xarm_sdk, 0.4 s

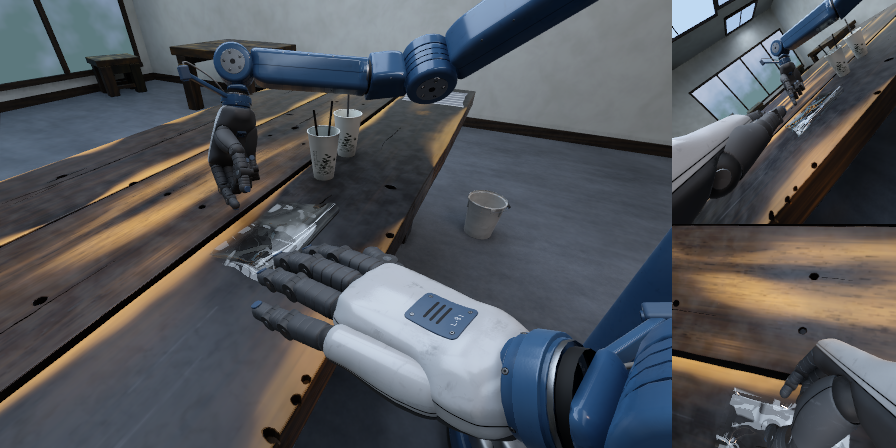R 775 -488 858, -10 84 -53, 38 -46 -80, 26, tips 21 33 177, 21 100 178, 9 61 105, -14 57 94, -31 55 85. L 674 -26 878, 13 -28 -95, -39 87 -31, 42, tips 79 -147 106, 38 -204 137, 6 -218 144, -25 -206 138, -56 -171 126. Camera 783 153 1210, -28 -77 -58, -94 33 2
right.set_servo_cartesian([775.5, -488.3, 858.0, -123.3, -15.9, 17.1])
right.set_gripper_position(163)
right.move_thumb(21.4, 33.0, 176.6)
right.move_index(21.3, 99.5, 178.3)
right.move_middle(9.1, 61.4, 105.3)
right.move_ring(-13.9, 57.2, 93.5)
right.move_little(-30.5, 55.1, 84.8)
left.set_servo_cartesian([674.1, -25.8, 878.1, -162.1, 0.3, -155.4])
left.set_gripper_position(262)
left.move_thumb(79.1, -147.5, 105.9)
left.move_index(38.0, -203.6, 137.2)
left.move_middle(6.2, -218.1, 144.5)
left.move_ring(-25.0, -206.0, 138.2)
left.move_little(-55.8, -170.9, 125.7)

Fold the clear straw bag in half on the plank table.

right.set_servo_cartesian([791.5, -505.2, 934.9, -135.9, -23.2, 23.4])
right.set_gripper_position(164)
right.move_thumb(21.4, 32.3, 176.3)
right.move_index(20.9, 99.4, 178.2)
right.move_middle(9.0, 61.8, 104.7)
right.move_ring(-13.9, 57.1, 93.5)
right.move_little(-30.3, 55.1, 84.9)
left.set_servo_cartesian([673.7, -25.6, 878.5, -162.0, 0.3, -155.4])
left.set_gripper_position(260)
left.move_thumb(78.9, -147.8, 105.9)
left.move_index(38.0, -204.3, 137.0)
left.move_ring(-24.7, -205.3, 138.6)
left.move_little(-56.5, -174.0, 120.8)
